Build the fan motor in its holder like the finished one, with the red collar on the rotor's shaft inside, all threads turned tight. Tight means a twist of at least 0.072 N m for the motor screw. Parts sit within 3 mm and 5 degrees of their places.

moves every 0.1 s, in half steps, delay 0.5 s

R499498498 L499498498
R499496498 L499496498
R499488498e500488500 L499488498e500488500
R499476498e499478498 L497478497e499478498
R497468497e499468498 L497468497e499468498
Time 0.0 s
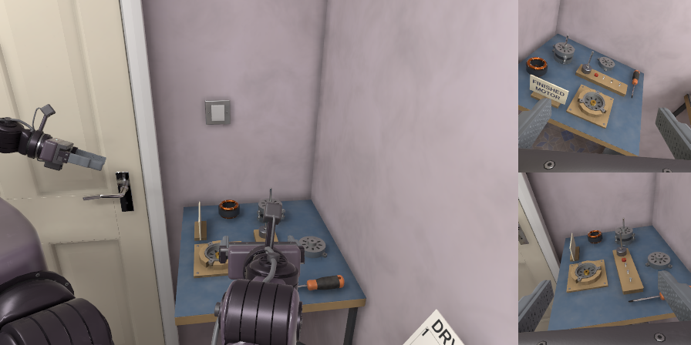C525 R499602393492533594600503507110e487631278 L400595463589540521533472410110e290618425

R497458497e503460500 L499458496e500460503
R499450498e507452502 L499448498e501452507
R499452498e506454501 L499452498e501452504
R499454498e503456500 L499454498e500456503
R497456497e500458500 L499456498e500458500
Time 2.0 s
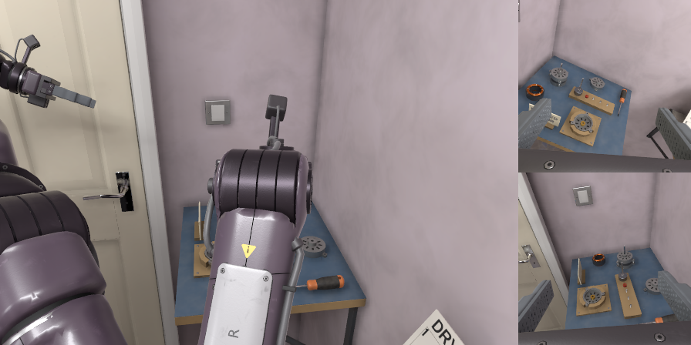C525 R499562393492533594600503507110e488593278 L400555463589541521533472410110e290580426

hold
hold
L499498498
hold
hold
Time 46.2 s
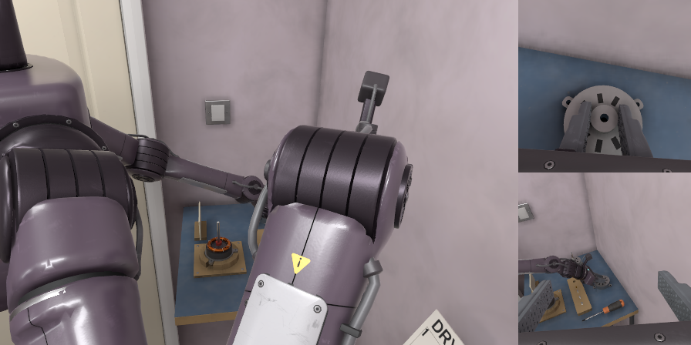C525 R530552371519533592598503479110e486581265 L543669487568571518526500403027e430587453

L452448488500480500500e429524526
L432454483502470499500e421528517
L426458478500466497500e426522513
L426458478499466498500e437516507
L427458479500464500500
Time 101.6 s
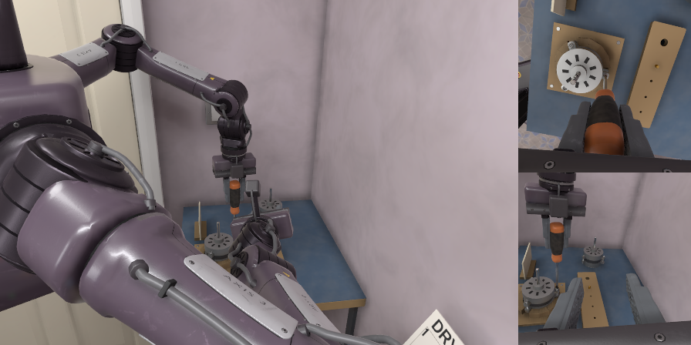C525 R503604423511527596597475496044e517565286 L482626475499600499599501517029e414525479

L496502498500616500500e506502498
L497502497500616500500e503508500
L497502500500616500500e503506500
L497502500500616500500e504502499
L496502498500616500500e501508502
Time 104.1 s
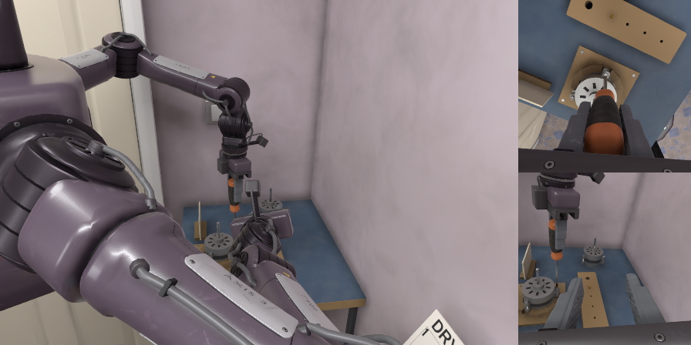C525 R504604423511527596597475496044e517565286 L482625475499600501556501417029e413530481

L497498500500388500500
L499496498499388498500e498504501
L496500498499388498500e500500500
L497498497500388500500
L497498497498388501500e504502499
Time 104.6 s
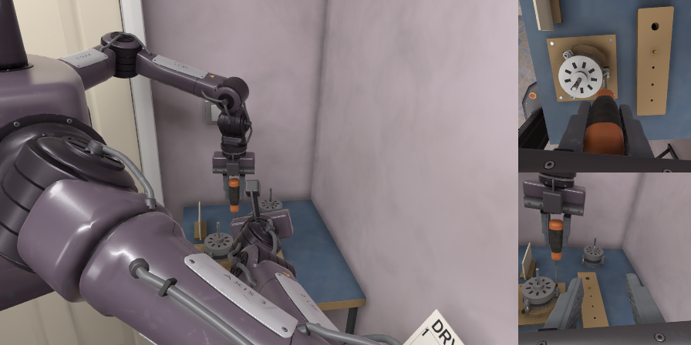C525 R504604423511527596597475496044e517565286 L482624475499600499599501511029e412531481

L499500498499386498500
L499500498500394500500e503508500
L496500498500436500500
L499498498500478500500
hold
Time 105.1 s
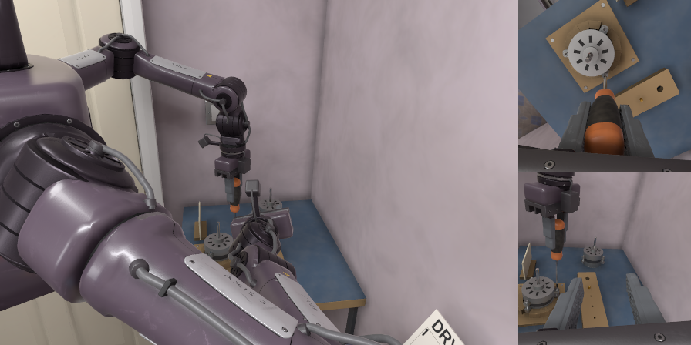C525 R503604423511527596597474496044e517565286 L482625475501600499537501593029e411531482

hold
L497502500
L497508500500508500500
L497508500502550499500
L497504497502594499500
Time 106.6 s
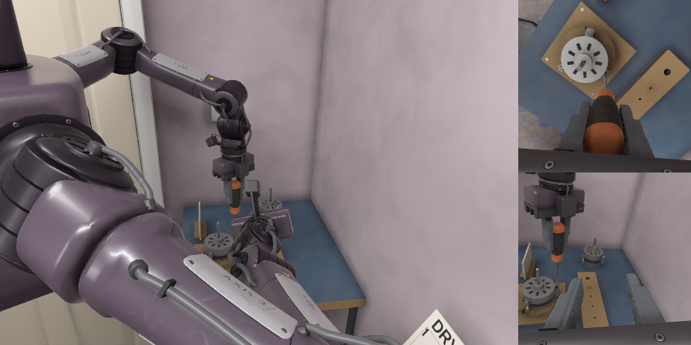C525 R504604423511527596597475496044e517565286 L482626475500600499580501560029e413527480

L496502498500616500500e503506500
L497502497500616500500
L497502497500616500500e504504499
L497502497500618500500
L497502500498618501500e503506500
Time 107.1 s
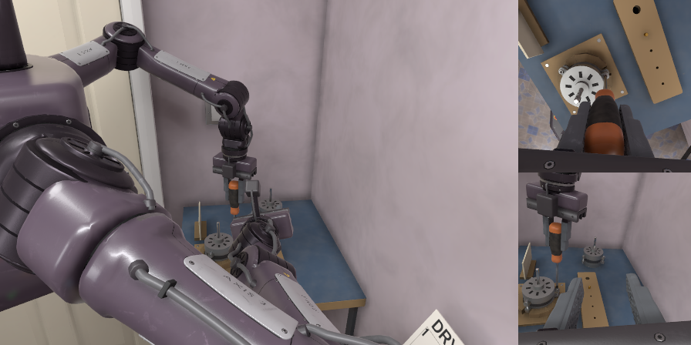C525 R504604423511527596597475496044e517565286 L482626475499600500589501454029e415525479

L497502500498616501500e501506502
L496502498500616500500e501506502
L496502498500618500500
L496502498500616500500e504504499
L497502497500608500500
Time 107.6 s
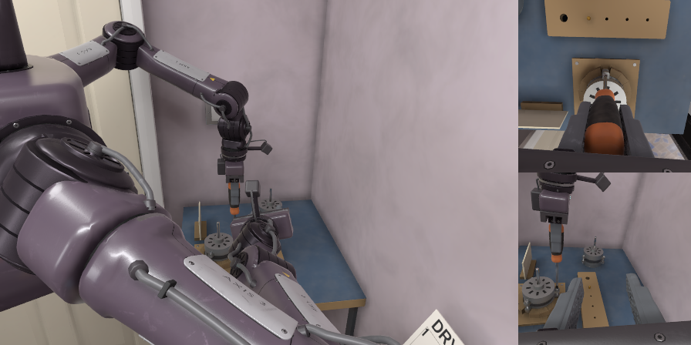C525 R503604423511527596597475496044e517565286 L482626475500600502497502400029e415524479

L497502497500568500500
L496502498500524500500
hold
L497502500
L497500500500496500500
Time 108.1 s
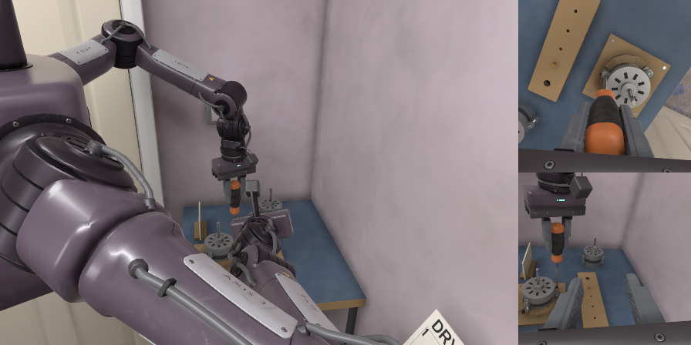C525 R503604423511527596597475496044e517565286 L482626475501600501409501459029e414524479

L497494500500480500500
L497486500500456500500
L499486498500424500500
L499492498500398500500
L497498500500386500500
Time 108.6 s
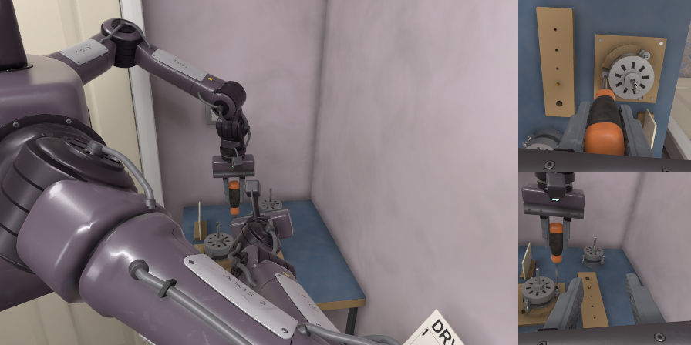C525 R504604423511527596597475496044e517565286 L482626475501600501401501489029e414523479

L497498500502382499500
L497498500502382499500
L497498500499384498500e503508500
L497498500499384498500e506500498
L496498498500384500500e510504497
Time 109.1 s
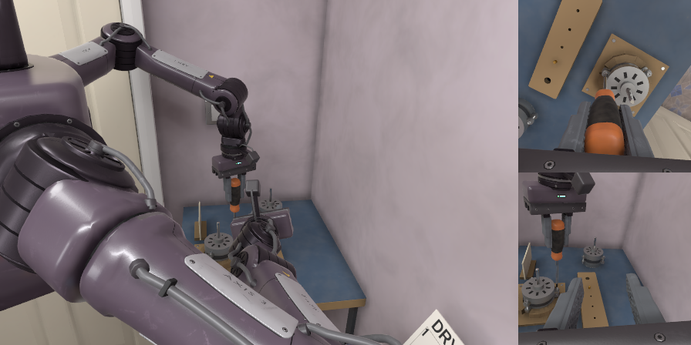C525 R504604423511527596597475496044e517565286 L482625475500600501422501438029e414526480

L497500497500384500500e506500498
L499498498500384500500e506502498
L499496498500382500500e506500498
L496498498499382498500
L496498498499384498500e500500500
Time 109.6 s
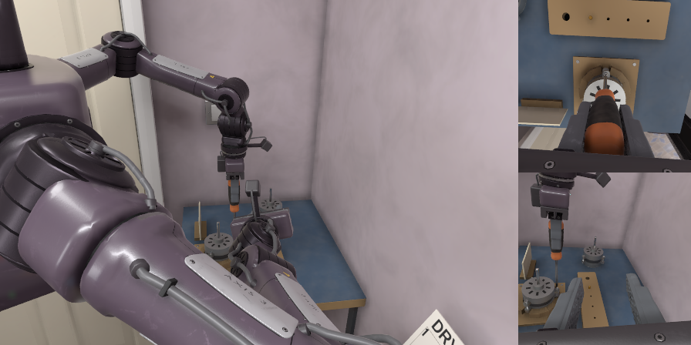C525 R504604423511527596597475496044e517565286 L482625475499600501522501402029e413530481

L494500499498384501500
L499498498500384500500e504504499
L497500497500382500500e504502499
L499496498500382500500
L497498497500384500500e500498500
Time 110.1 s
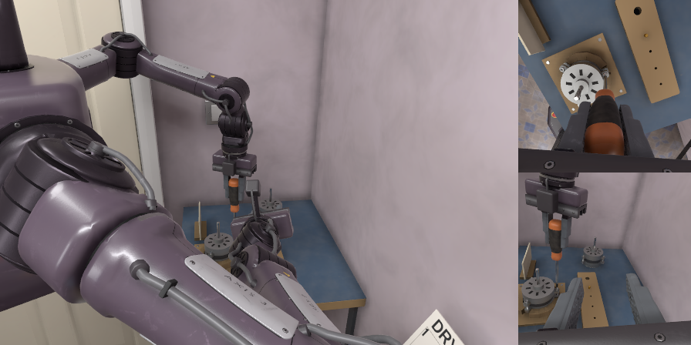C525 R504604423511527596597475496044e517565286 L482624475499600499598500478029e412531481

L496500498499384498500
L499500498499388498500e504506499
L499506498498408501500e510500497
L499508498500444500500
L499508498500516500500
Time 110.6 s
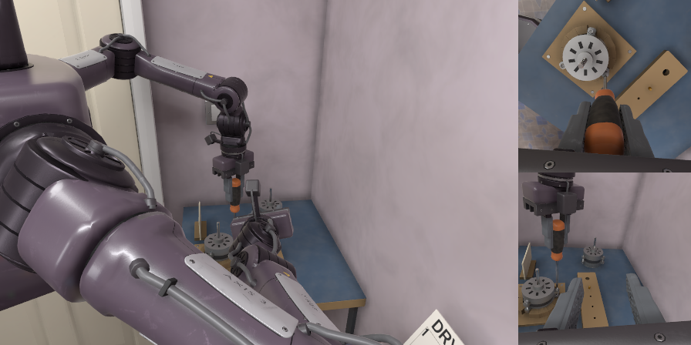C525 R504604423511527596597475496044e517565286 L482625475501600499562501578029e411532482

L497504497500582500500e511486494
L497502497500610500500
L497502497500616500500
L497502500500616500500
L497502500500616500500
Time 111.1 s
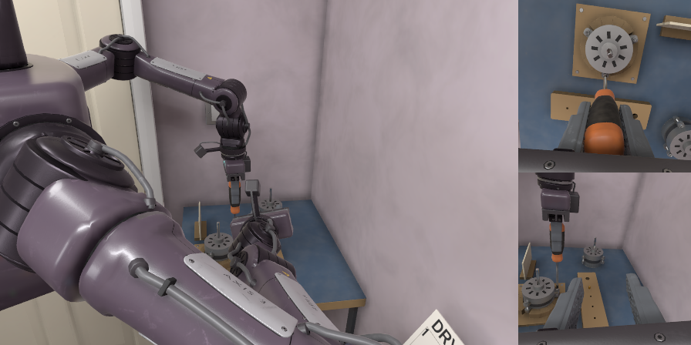C525 R504604423511527596597474496044e517565286 L482626475501600499478501598029e411532482

L497502497500614500500
L497502497500616500500e511492494
L496502498500616500500
L497502500498616501500e509504498
L499502498498616501500e506510501
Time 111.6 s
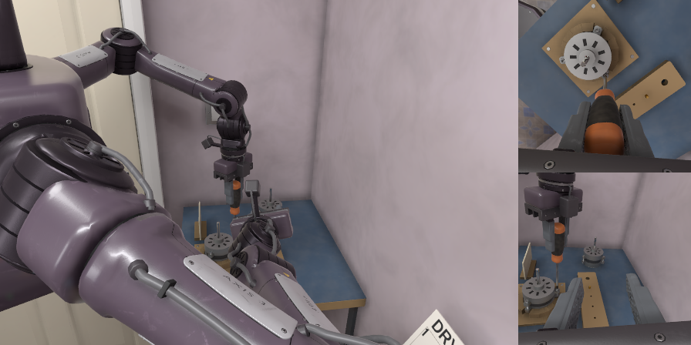C525 R503604423511527596597475496044e517565286 L482627475500600499568501574029e413527480

L496502498500616500500
L497502497500616500500e507500497
L497502497500616500500e509506498
L496502498500616500500e503506500
L497502500500614500500
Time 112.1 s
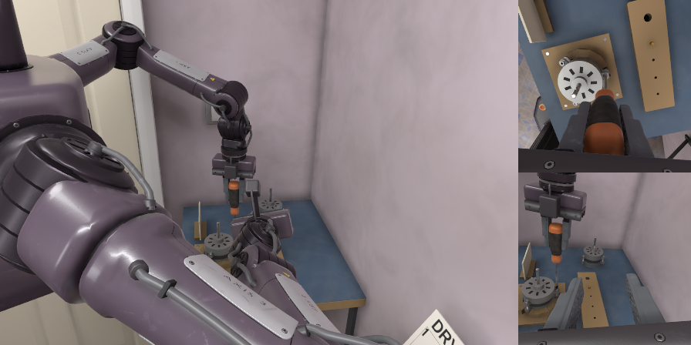C525 R504604423511527596597474496044e517565286 L482627475499600500596501472029e415525479

L497502500500614500500e503506500
L497502500500616500500
L497502500500616500500e504502499
L497502497500616500500e500510503
L496502498500616500500
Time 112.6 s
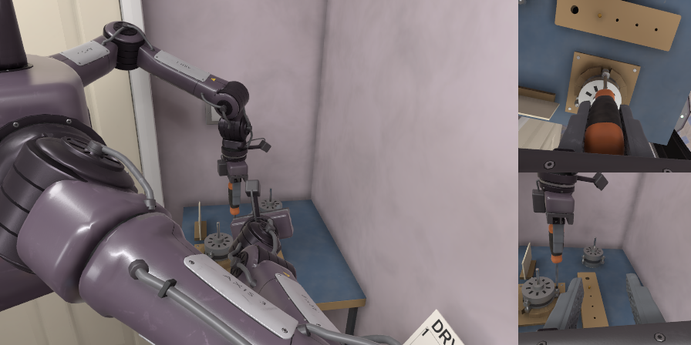C525 R504604423511527596597475496044e517565286 L482627475499600501517502402029e415524479

L497500500500604500500
L499494498500546500500
L499486498500482500500
L497486500500430500500
L496494498500400500500
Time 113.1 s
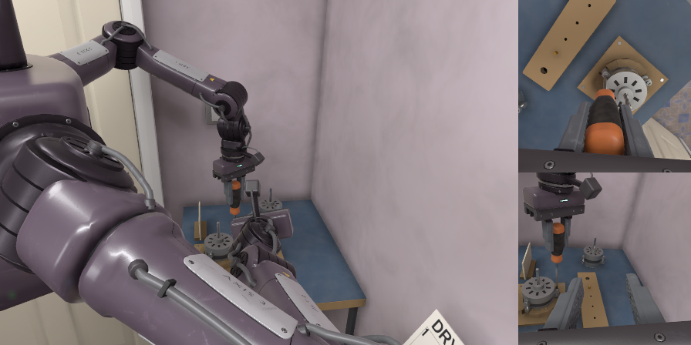C525 R504604423511527596597475496044e517565286 L482627475500600502420501440029e415524479

L497498500502390499500
L497498500500388500500e504516502
L497498500500388500500
L499498498500388500500
L499498498499388498500e504518502
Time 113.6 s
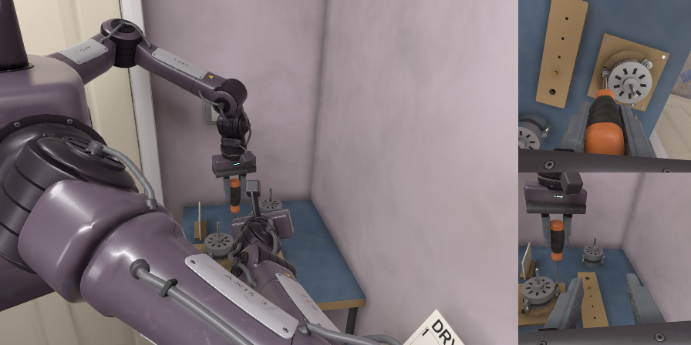C525 R504604423511527596597475496044e517565286 L482625475500600501410501457029e414524479

L497498500500388500500e503506500
L497498500500386500500e504502499
L496498498500386500500e506500498
L496498498500388500500
L499498498500388500500e504502499
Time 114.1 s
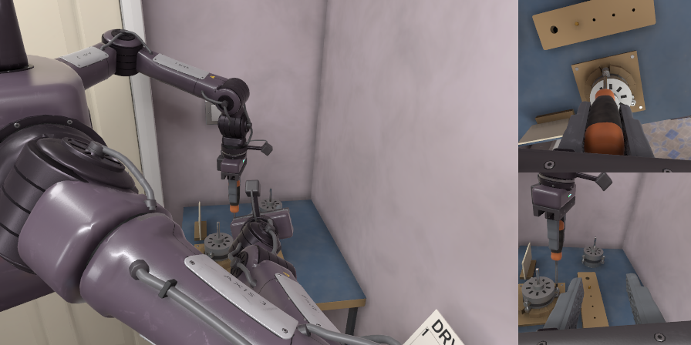C525 R504604423511527596597475496044e517565286 L482625475499600501495501400029e413529481

L497498500500388500500
L497496500500388500500e502498499
L496500498500386500500e502498499
L497498497500388500500e498502501
L497498497500388500500e498502501
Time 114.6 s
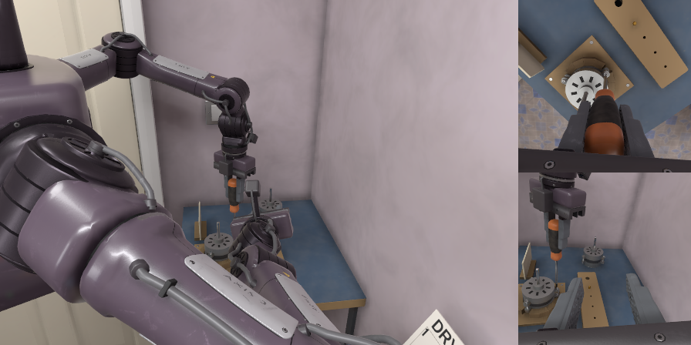C525 R504604423511527596597475496044e517565286 L482625475499600499586501449029e413531481

L497498497500388500500
L499498498500388500500e504504499
L497498500499388498500e500500500
L497500497499388498500e503508500
L497500497499396498500e506500498
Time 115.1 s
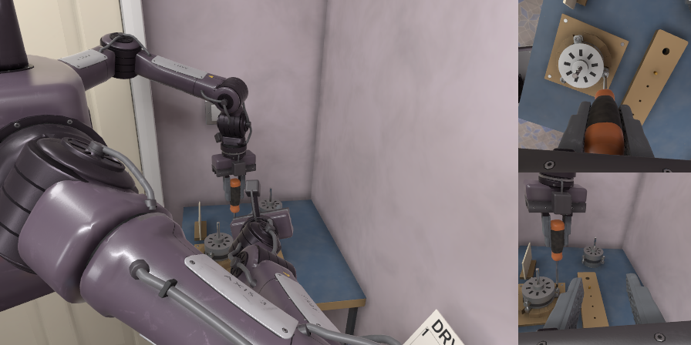C525 R504604423511527596597474496044e517565286 L482625475500600499585501552029e412531481

L497500500500434500500
hold
L499498498500496500500
hold
hold
